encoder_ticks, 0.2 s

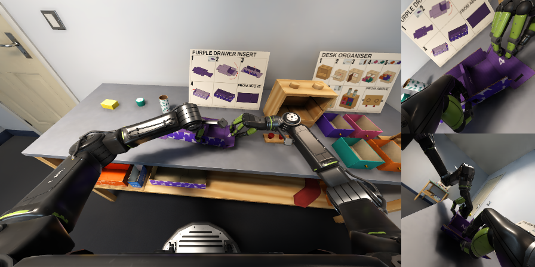R joints 38 41 -32 78 126 -71 -78, 501 -148 53, 7 67 -74, 9 74 67, 7, tips 15 27 124, 21 46 124, 4 53 124, -13 49 122, -28 52 110. L joints 66 20 -72 103 41 -90 65, 489 1 32, -9 0 -100, -98 16 9, 0, tips 17 -36 106, 20 -49 106, 7 -46 62, -10 -43 56, -22 -42 51. Torso joints 312. Base. Head 0 48. Camera 101 -2 499, 67 0 -74, 0 -100 0
2481,2509,1686,2938,3477,1245,1163,7,15,27,124,21,46,124,4,53,124,-13,49,122,-28,52,110,2803,2271,1231,3219,2509,1024,2783,0,17,-36,106,20,-49,106,7,-46,62,-10,-43,56,-22,-42,51,312,0,0,2048,2047,2594

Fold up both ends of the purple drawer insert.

2481,2509,1686,2939,3477,1245,1163,0,21,70,103,19,28,113,5,43,119,-13,48,121,-28,51,109,2802,2270,1231,3217,2511,1023,2783,0,21,-59,90,25,-31,90,6,-46,62,-10,-42,56,-22,-42,51,312,0,0,2048,2047,2594
